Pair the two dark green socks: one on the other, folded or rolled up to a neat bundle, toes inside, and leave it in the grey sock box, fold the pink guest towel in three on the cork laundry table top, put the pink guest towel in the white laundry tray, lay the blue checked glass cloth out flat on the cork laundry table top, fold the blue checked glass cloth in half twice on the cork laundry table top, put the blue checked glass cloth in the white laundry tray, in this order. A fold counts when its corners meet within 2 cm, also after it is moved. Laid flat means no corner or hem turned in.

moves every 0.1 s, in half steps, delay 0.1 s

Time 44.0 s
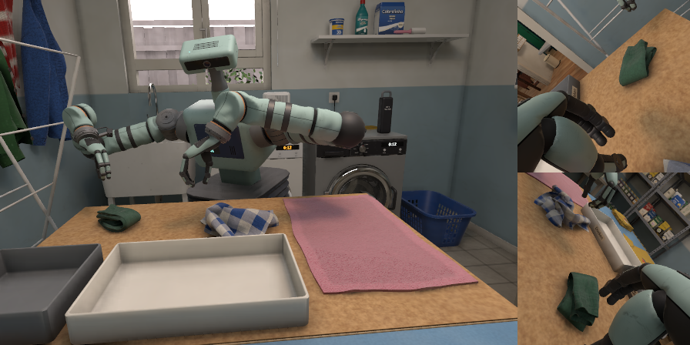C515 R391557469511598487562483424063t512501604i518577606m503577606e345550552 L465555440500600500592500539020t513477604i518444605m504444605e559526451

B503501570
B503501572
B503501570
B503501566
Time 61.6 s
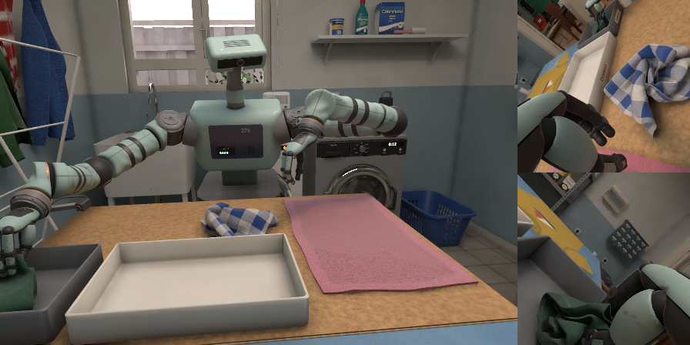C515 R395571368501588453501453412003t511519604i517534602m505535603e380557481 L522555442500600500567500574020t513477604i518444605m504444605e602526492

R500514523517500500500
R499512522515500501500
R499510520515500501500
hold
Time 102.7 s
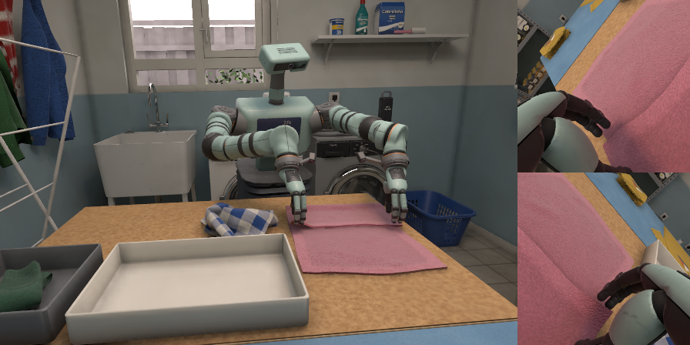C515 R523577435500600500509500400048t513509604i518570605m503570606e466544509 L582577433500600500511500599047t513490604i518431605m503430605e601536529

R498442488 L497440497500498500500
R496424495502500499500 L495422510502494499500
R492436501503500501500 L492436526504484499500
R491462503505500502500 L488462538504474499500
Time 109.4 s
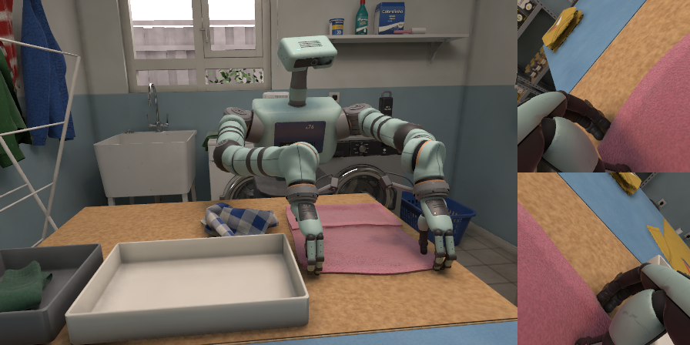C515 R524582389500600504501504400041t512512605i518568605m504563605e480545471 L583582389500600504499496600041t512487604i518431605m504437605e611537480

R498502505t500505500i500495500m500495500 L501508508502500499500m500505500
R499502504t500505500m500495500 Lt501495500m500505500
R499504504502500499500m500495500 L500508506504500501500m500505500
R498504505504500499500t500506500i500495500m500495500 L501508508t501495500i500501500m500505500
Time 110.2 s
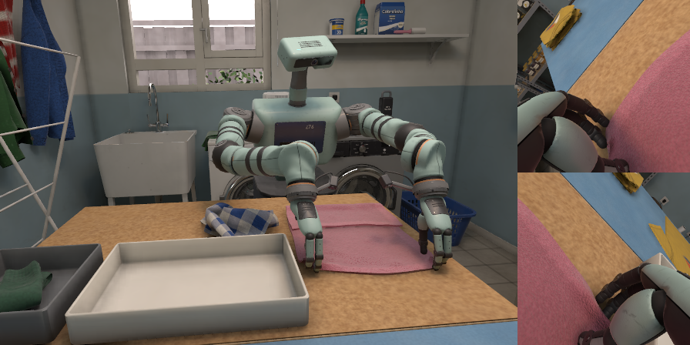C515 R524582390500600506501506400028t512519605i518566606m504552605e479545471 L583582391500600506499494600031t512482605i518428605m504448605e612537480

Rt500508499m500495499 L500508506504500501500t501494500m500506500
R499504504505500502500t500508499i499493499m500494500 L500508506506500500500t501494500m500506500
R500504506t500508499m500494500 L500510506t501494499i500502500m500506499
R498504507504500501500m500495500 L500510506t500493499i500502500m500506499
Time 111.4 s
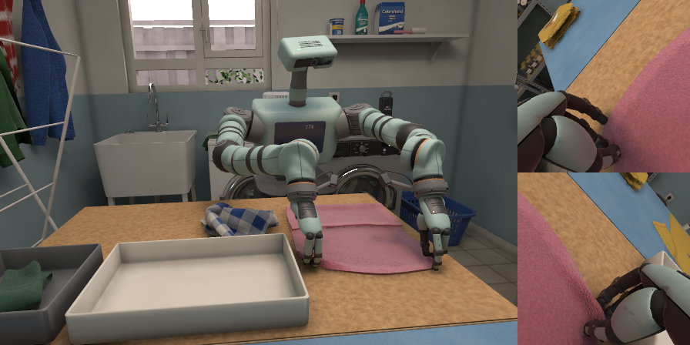C515 R524582391500600509501509400007t513529605i518555606m503543607e479545471 L583582392499600507499493600007t514463601i518425605m504463604e613537480

Ri500494500
Ri500494500 Li500514499m499503499
Ri500493499 Li500514499
R499502504i500491499 L501506508t499496499m500504499
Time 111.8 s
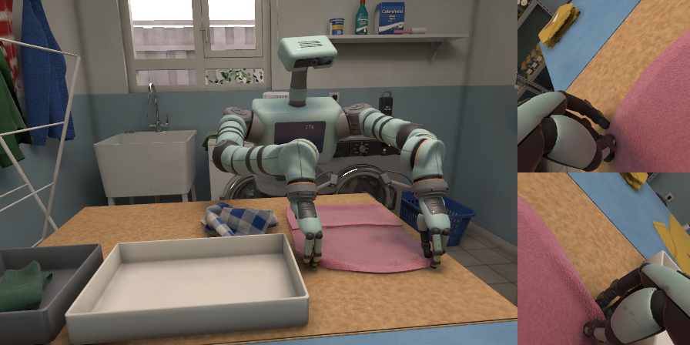C515 R524581391500600509501509400006t513529605i518553607m502543607e479545471 L583582392499600507499493600000t516456598i517431605m504466602e613537480

R499500504i500491499 Lt499497499i500514498
Ri500491499 Lt500497499i500512498
Ri499491498 L500504506t500497499i500510498
Rt500504499i499494498
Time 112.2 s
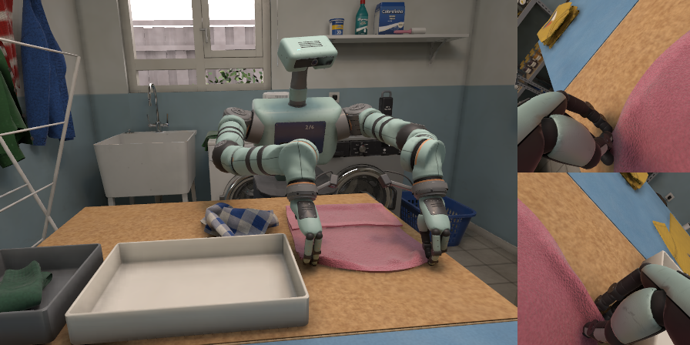C515 R524581391500600509501509400004t513528605i519547607m502543607e479545471 L583582392500600508499492600000t515452597i517441604m504469602e613537480

Rt501512497i499491497m501493497 Lt500498500i500506500
Rt502520493i498487495m502491496
Rt503526489i498483492m502489494 Lt500498500
L500502506t500497499i500506499
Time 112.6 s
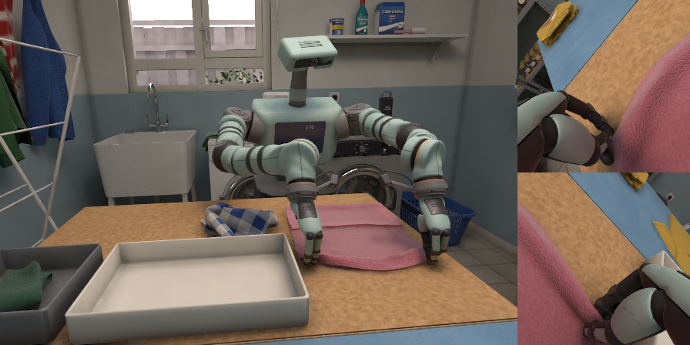C515 R524581392500600509501509400003t512528605i517545606m504542607e479545471 L583582392500600508499492600000t515451598i517443604m504469602e613537480

hold
Rm502489494
L500500506t500499499m500499500
L501496504t499511504i499500500m498489503
L503490501t498530507i500491501m498472505
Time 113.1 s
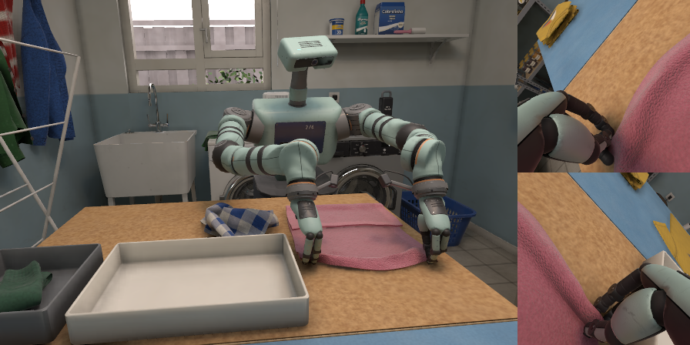C515 R524581392500600509501509400002t512529605i518544606m501542607e479545471 L583582392500600509499491600000t515450598i518444604m504469602e613537480

L502484499t498535507i500486501m499466504
L503480501t498532504m500476501
L503478501m501485499
L503476501
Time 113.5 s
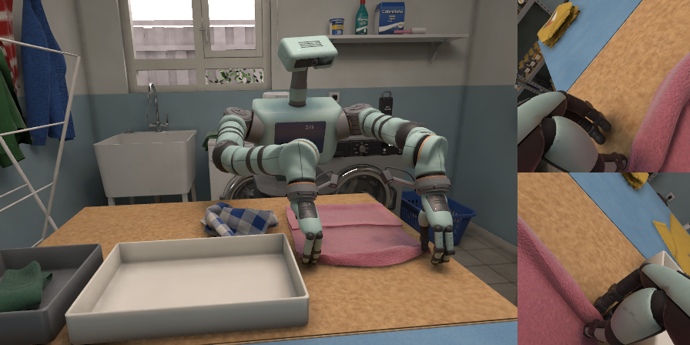C515 R524582392500600509501509400002t512529605i518544606m501542607e479545471 L584580391500600509499491600034t513482605i518433605m503437606e612536480

L501474504497500499500
L500474506496500499500
L498474507496500499500
L498474507496500499500
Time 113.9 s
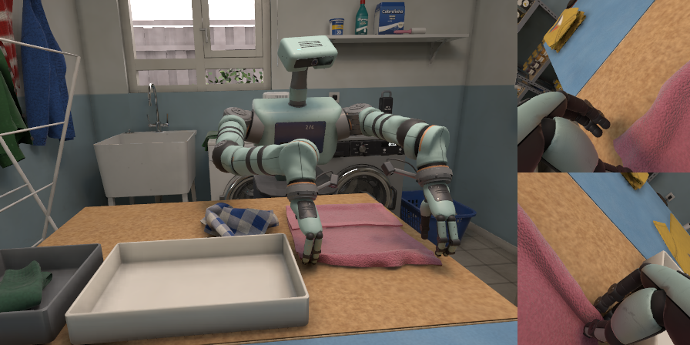C515 R524581392500600509501509400002t512529605i518544606m501542607e479545471 L584574391500600507499493600047t512491605i518431605m503431605e614534480

L500478506
L499484504498500501500
hold
hold
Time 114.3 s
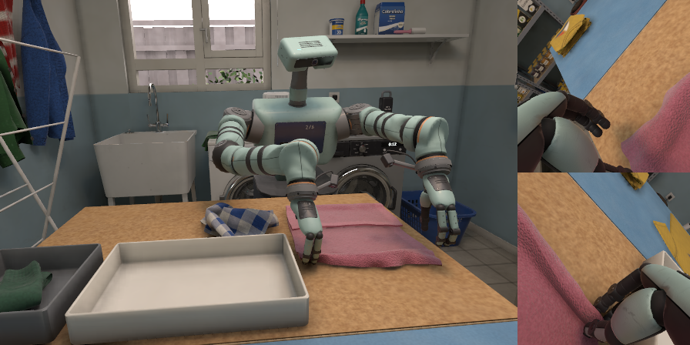C515 R524582392500600509501509400002t512529605i518544606m501542607e479545471 L584570392500600505499495600048t512491605i518431605m503431605e616532480

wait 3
L500498500
hold
L499498503
hold
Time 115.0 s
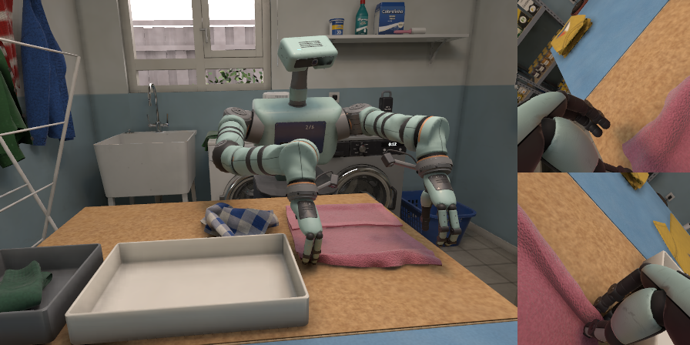C515 R524582392500600509501509400002t512529605i518544606m501542607e479545471 L584570391500600505499495600048t512491605i518431605m503431605e615532480

hold
L490516508498500501500t500503500i500496500m500496500
L483536511
L486546507498500501500i500497500
L491544505
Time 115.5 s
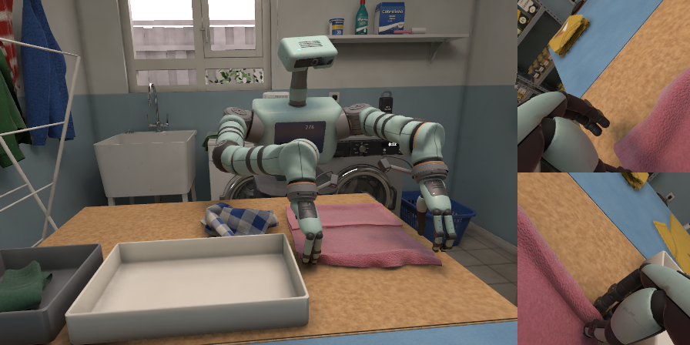C515 R524582392500600509501509400002t512529605i518544606m501542607e479545471 L582574392500600504499496600052t512493605i518428605m503428605e616535481

L496534506
L499520504
L501508502
L501504502
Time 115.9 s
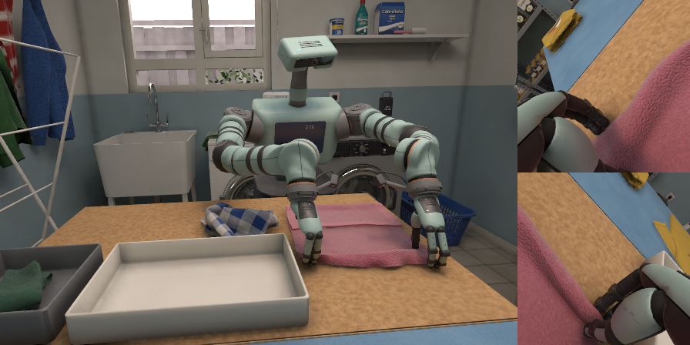C515 R524581392500600509501509400002t512529605i518544606m501542607e479545471 L581582392500600503499497600054t512494605i518427605m503427605e616539481

hold
hold
Lt501496499i500505500m500505500
L499504504t501496500
Lt500495500i500505500
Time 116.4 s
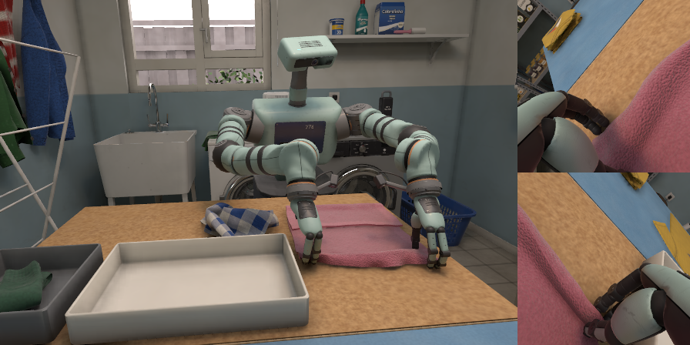C515 R524582392500600509501509400002t512529605i518544606m501542607e479545471 L581582392500600503499497600053t512494604i518429605m503428605e615539481

Lt501494500i500505500m500505500
L502502506i500505500m500505500
L502504506i500505500m500505500
Lt501495500i500505500m500505500
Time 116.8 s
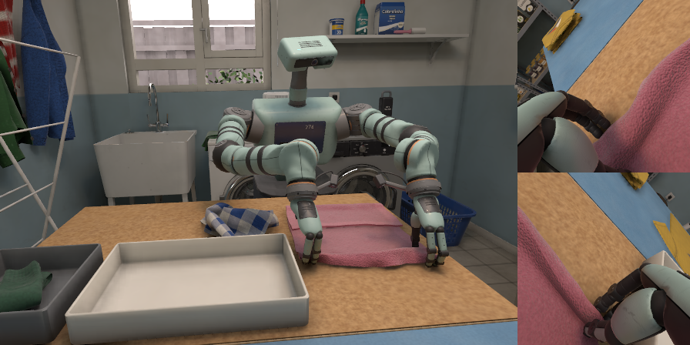C515 R524582392500600509501509400002t512529605i518544606m501542607e479545471 L581582393500600503499497600047t512492604i518431605m503434605e616539481

L499504504502500499500t500494500m500505500
Lm500504500
L499504504502500499500m500504500
L500504506t501495500m500504500
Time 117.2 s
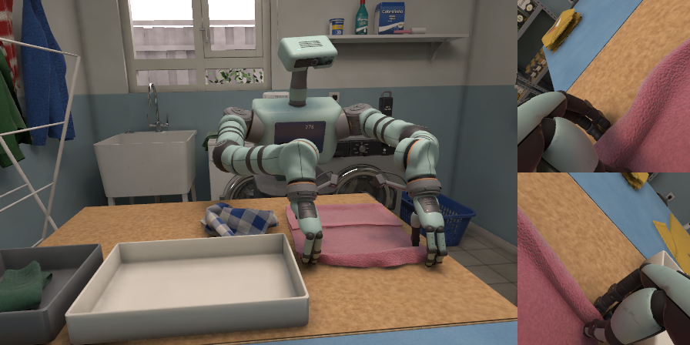C515 R524582392500600509501509400002t512529605i518544606m501542607e479545471 L581582393500600504499496600043t512490604i518431605m503439605e616539481

L500504506502500499500t501495500m500504500
Lt501495500i500501500m500504500
L499504504504500499500t501495500m500504500
Lm500504500
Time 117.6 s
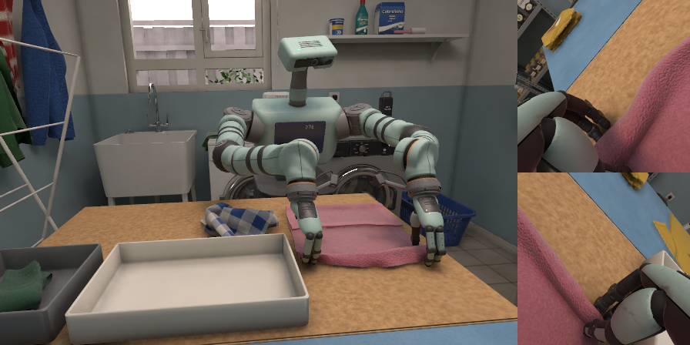C515 R524582392500600509501509400002t512529605i518544606m501542607e479545471 L581582393500600504499496600039t512488604i518430605m503444605e616539481

L499504504t500495500i500501500m500504500
L500504506504500501500t500495500m500504500
Lt500495500i500501500m500505500
L500506506502500499500t500495500i500501500m500505500
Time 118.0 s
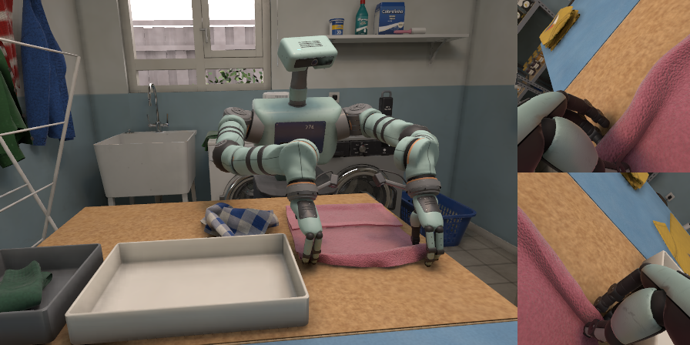C515 R524582392500600509501509400002t512529605i518544606m501542607e479545471 L581582394499600506499494600034t512485605i518428605m503449605e616539481

Lt500495500i500501500m500505500
Lt500495500i500501500m500505500
L501504504t500494500m500505500
Lm500505500
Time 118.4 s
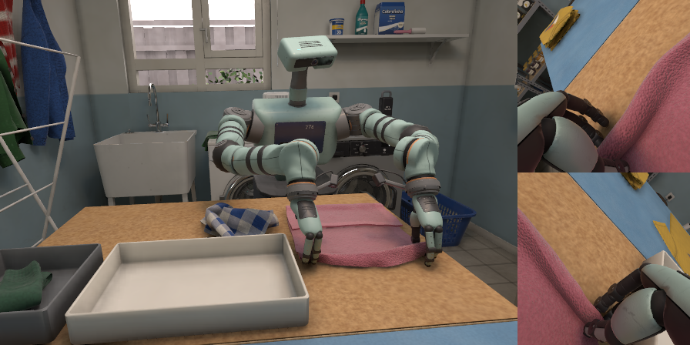C515 R524581392500600509501509400002t512529605i518544606m501542607e479545471 L581582394499600506499494600029t512483605i518427605m503455605e616539481

L501506504t500493499m500505500
L500506506t500497499m500505500
L500504506t501492498i500505500m500501499
Lt501484496i500512500m500502497
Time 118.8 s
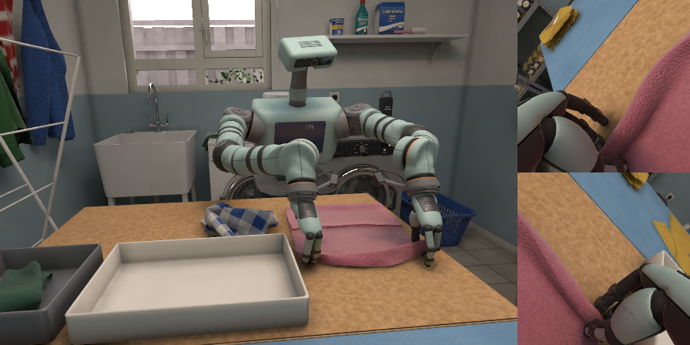C515 R524582392500600509501509400002t512529605i518544606m501542607e479545471 L581582395500600506499494600025t512481605i518425605m503460606e617539481

Lt502477493i500517499m501504496
Lt502479493i500518499m501505497
Lm501507497
Lt501485495i500509499m500509497
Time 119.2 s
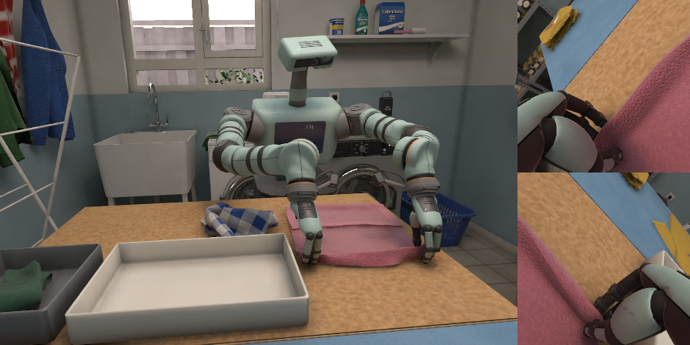C515 R524582392500600509501509400002t512529605i518544606m501542607e479545471 L581582395500600506499494600009t514469602i518438605m504458605e617539481

Lt501485495i500507499m500510496
Lt501484494i500506499m500511495
Lt501483494i500505499m501512495
hold
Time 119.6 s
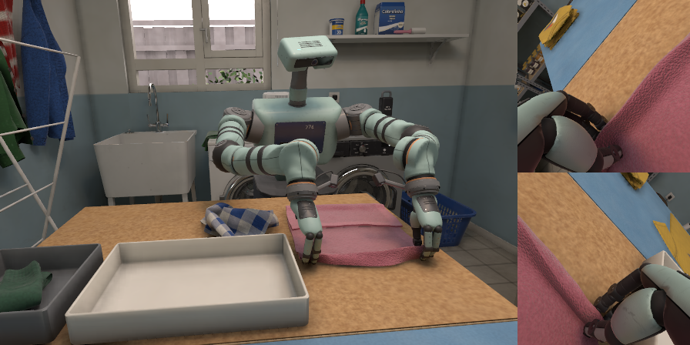C515 R524582392500600509501509400002t512529605i518544606m501542607e479545471 L581582395500600506499494600004t515468603i518445604m505458606e617539481

hold
Lt501482493i499505499
Lt501481492
hold
Li500505498
R499490509498500501500 L503494508
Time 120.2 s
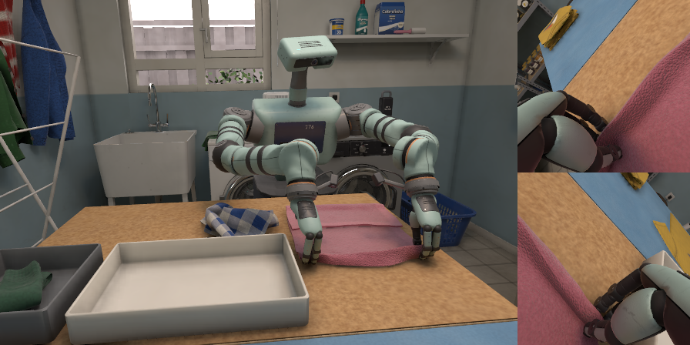C515 R524582392500600509501509400002t513529605i518544606m501542607e479545471 L581582395500600506499494600003t514468603i517446604m503459606e617539481

R499474520494500500500 L502478518496500499500
R498454535489500500500 L502454533491500499500
R498438552487500500500 L499434549491500499500
R498432565489500500500 L499430562492500501500
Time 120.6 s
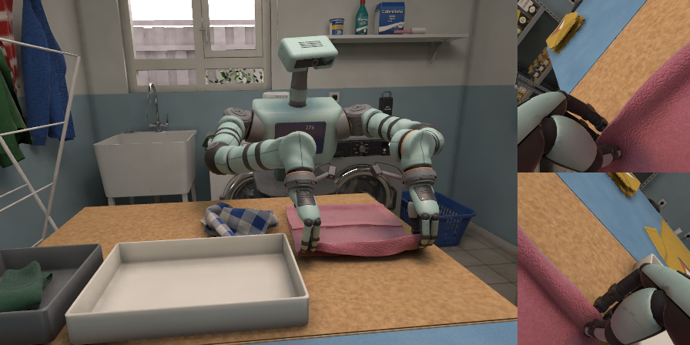C515 R524575396500600503501503400002t513529605i518544606m501542607e474546471 L581576399500600502499498600002t514467603i517447603m503458607e623537483

R497438573493500498500 L499436568494500500500
R500450581496500499500 L499448575
R498458588498500501500 L498458584498500501500
R497474592498500501500 L498472588498500501500
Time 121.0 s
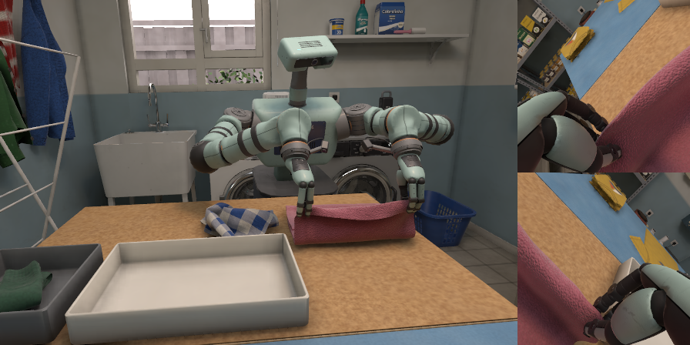C515 R524563413500600497501497400002t513529605i518544606m501542607e463545473 L581563415500600497499503600002t514467603i517446603m503458607e635532488

R499494596498500501500 L499492590498500501500
R499510596500500500500 L499512590
R497524591500500500500 L499526585500500500500
R497534580500500500500 L498534575500500500500
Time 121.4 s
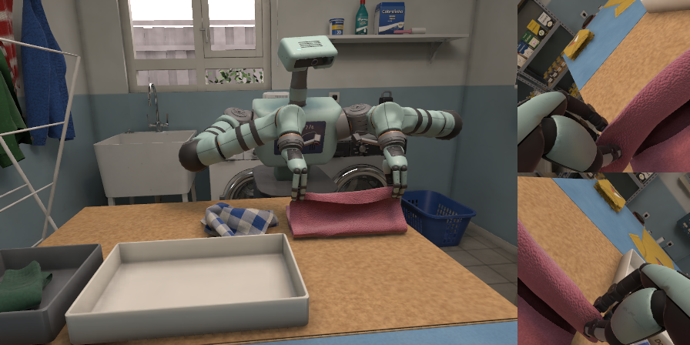C515 R524563433500600494501494400002t513529605i518544606m501542607e455545475 L581564434500600494499506600002t514467603i517446603m503458607e645530495

R499542568500500500500 L500540564500500500500
R500542553 L499540549
R499536539 L498536537500500500500
R499524526500500500500 L500526523
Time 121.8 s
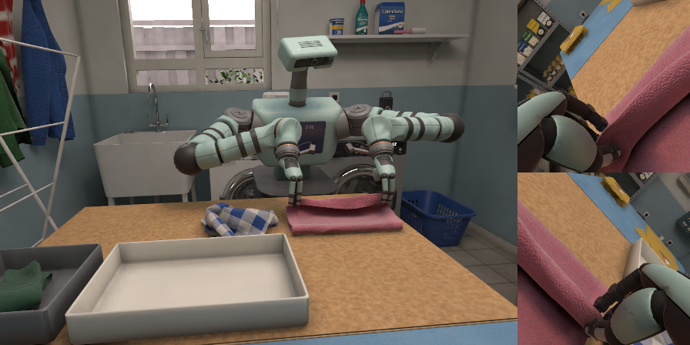C515 R523572446500600493501493400002t513529605i518544606m501542607e450548478 L581573446500600493499507600002t514467603i517446603m503458607e650533500

hold
R499500504
hold
L499498503
hold
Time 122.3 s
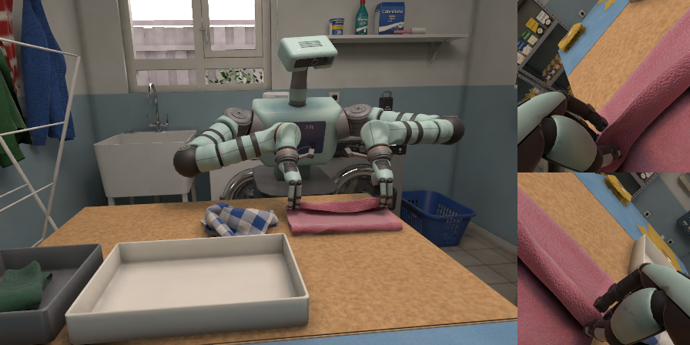C515 R523575448500600493501493400002t513529605i518544606m501542607e450550479 L581575448500600493499507600002t514467603i517446603m503458607e651534501

hold
R500498500
hold
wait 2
R500496513 L499496504
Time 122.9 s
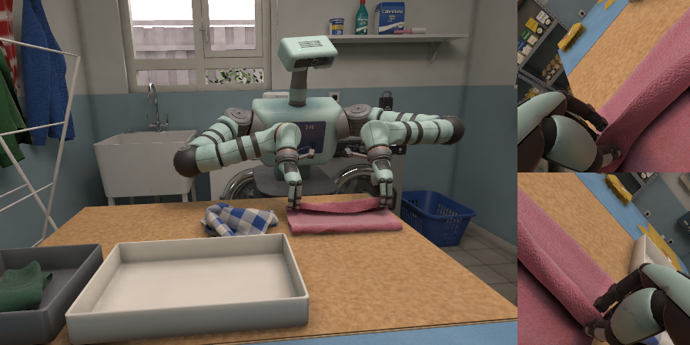C515 R523575448500600493501493400002t513529605i518544606m501542607e450550479 L581575448500600493499507600002t514467603i517446603m503458607e651534501

R499496520501500502500
R499496515
hold
hold
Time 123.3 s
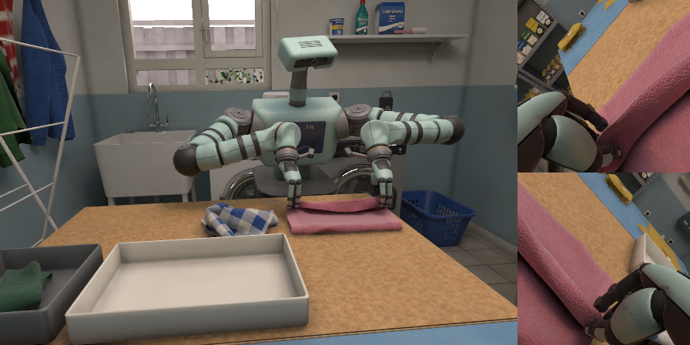C515 R523575451500600493501493400002t513529605i518544606m501542607e450549478 L581575449500600493499507600002t514467603i517446603m503458607e651534501

L499498503
Rt503524490i498484493m503490494 Li500504499m502511494
Rt502514495i499494497m502498497 Lt500491496i500499500m501502497
Rt500495499i500512500m501515499 Lt499510501i500490502m500488499
Rt500481500i500521500m500524500 Lt499523501i500484502m502474499
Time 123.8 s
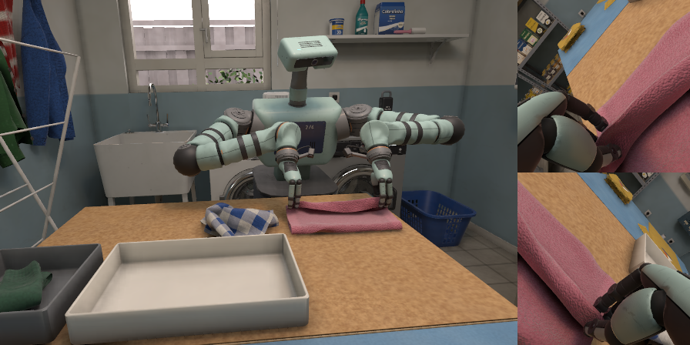C515 R523575451500600493501493400002t513529605i518545606m502543607e450549478 L581575449500600493499507600003t514467603i517446603m501458607e651534501

Rt500477500i500525499m501526499 Lt498527501i500485501m501474498
Rm501517499 Lt499519500i500492500
Rt500492499i500508499 Lt500508500m501492499
Rt500498500
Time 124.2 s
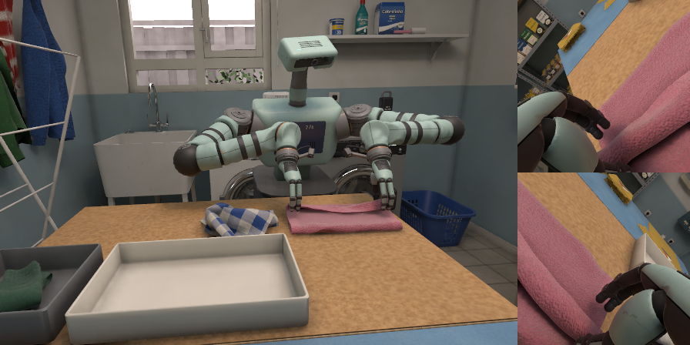C515 R523575451500600493501493400046t513510605i518569605m503569606e450549478 L581575449500600493499507600047t513490604i517430605m503432605e651534501

hold
hold
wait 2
L499496504
R498494511 L500494513499500498500
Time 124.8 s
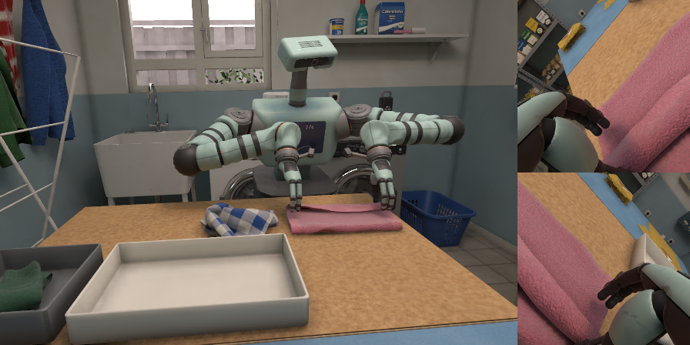C515 R523575451500600493501493400050t513508605i518571605m503571605e450549478 L581575449500600493499507600050t513492605i517430605m504429605e651534501

R497492522 L499492522
R500490530 L498490530502500499500
R500490534504500499500 L498490535504500501500
R498492537506500500500 L498492537506500500500
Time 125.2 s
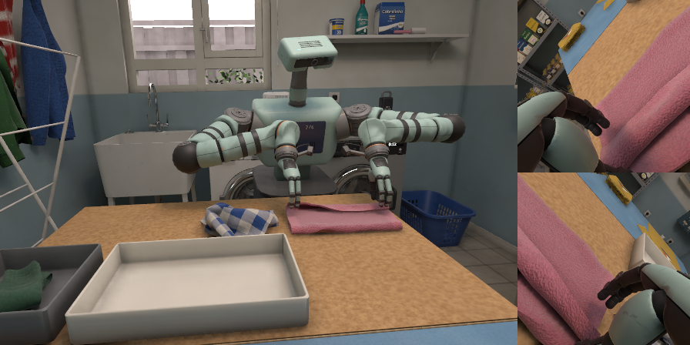C515 R523574455500600493501493400050t513508605i518571605m503571605e450546478 L581574454501600494499506600050t513492605i517430605m504429605e652533501

R500490536506500500500 L498490537506500500500
R506480528502500499500 L497480533502500499500
R510466516496500499500 L493466528496500499500
R513460502490500502500 L492460518489500500500
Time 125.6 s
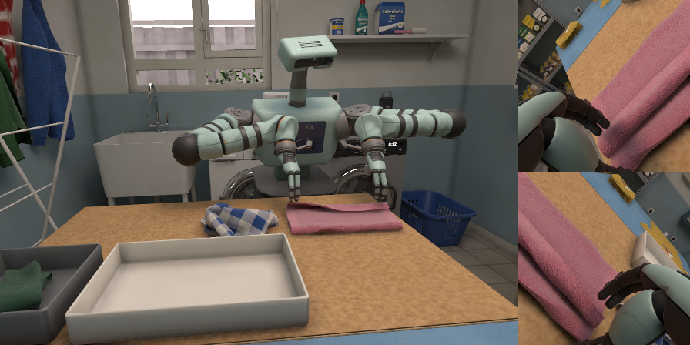C515 R524571462500600495501495400050t513508605i518571605m503571605e450541476 L580571461501600496499504600050t513492605i517430605m504429605e653530502

R514462493487500500500e520482491 L492460507487500500500
R511476494e513498495 L494476502492500501500
R504490501
L499496503
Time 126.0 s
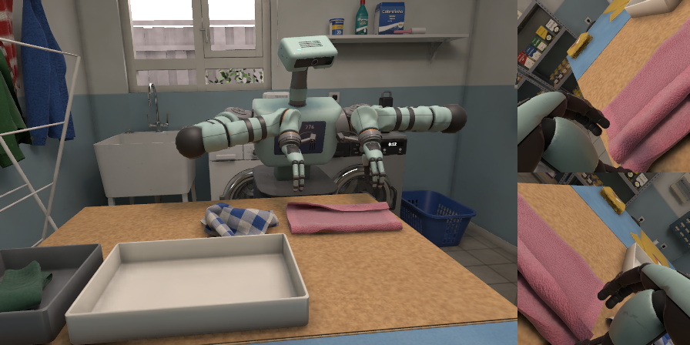C515 R527565460500599489501489401050t513508605i518571605m503571605e454535474 L579565462500599489499511599050t513492605i517430605m504429605e653526502

hold
R496496501 L496496501
R483492493 L480500497504500499500
R466488483 L460502489508502499500
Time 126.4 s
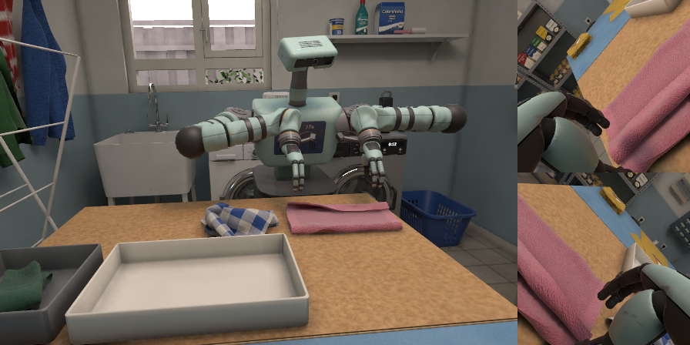C515 R526565460500599489501489401050t513508605i518571605m503571605e453535474 L578565462500599489499511599050t513492605i517430605m504429605e653526502

R448484474 L439502484511504500500
R437482468e442528534 L425504480513504500500
R435480466e443528536 L420504478513504500500
R434478464e447520536 L422506479513504500500
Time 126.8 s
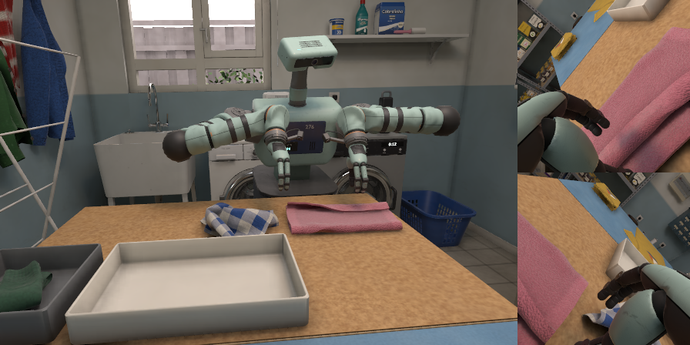C515 R514562453500599489501489401050t513508605i518571605m503571605e443538480 L564567458501600499501501600050t513492605i517430605m504429605e641526492

R434478464e452516537 L424506479513506502500
R439480467 L427508480513506502500
R458484477 L447520489509502501500
R477490489 L470532500504502501500
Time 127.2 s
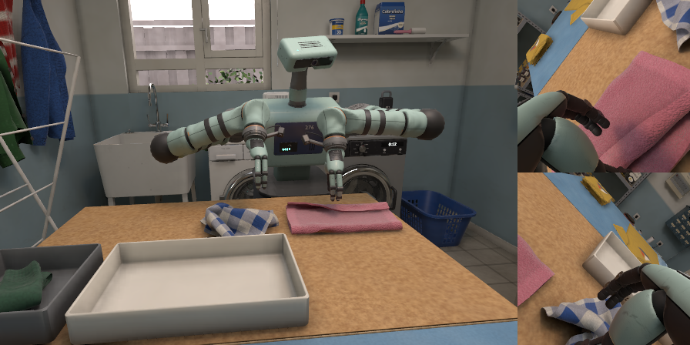C515 R500558445501599489501489401050t513508605i518571605m503571605e432541488 L548569453501600509505491599050t513492605i517430605m504429605e625527483

R493494498 L488530515
R501496504 L501520527
R505496507 L505508532
R507496508 L506498534
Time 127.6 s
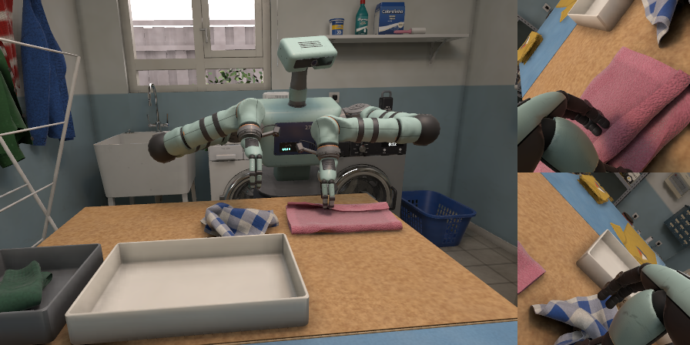C515 R498557445500599489501489401050t513508605i518571605m503571605e429541490 L546576457501599510506490599050t513492605i517430605m504429605e621531482

R510496509 L508496533
R512498510 L511496530
R520502514 L523496522
R528502518 L532496512
